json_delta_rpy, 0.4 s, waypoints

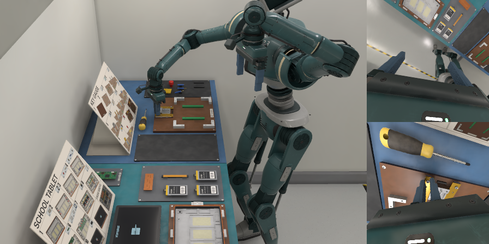R 465 -311 38, 0 0 -100, 13 -99 0, 12. L 359 379 521, 0 0 -100, 0 -100 0, 110. Base. Camera 960 1428 1109, -29 -80 -53, -94 34 0

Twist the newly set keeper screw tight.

{"right": {"position": {"x": 0.2, "y": 0.1, "z": 0.1}, "rotation": {"roll": 0.1, "pitch": 0.1, "yaw": 51.2}}, "left": {"position": {"x": 0.1, "y": 0.0, "z": 0.1}}, "base": {"forward": -0.1, "left": 0.0, "turn_left": 0.0}}
